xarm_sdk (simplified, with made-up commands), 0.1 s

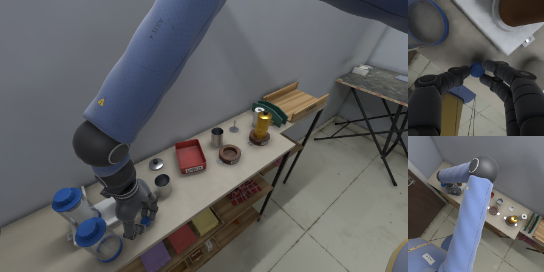R 643 176 39, -1 -1 -100, 53 -85 1, 18, tips 0 -21 176, 15 20 178, -15 18 178. Base. Camera 332 200 620, 55 -50 -68, -68 -73 -1
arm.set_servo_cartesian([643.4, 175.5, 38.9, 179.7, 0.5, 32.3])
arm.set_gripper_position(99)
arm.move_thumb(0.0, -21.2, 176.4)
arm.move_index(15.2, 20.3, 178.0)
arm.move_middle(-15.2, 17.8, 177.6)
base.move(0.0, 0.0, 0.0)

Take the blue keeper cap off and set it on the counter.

arm.set_servo_cartesian([642.1, 175.1, 27.9, 179.7, 0.3, 32.4])
arm.set_gripper_position(15)
arm.move_thumb(0.0, -13.2, 173.4)
arm.move_index(15.2, 12.3, 175.0)
arm.move_middle(-15.2, 12.8, 175.6)
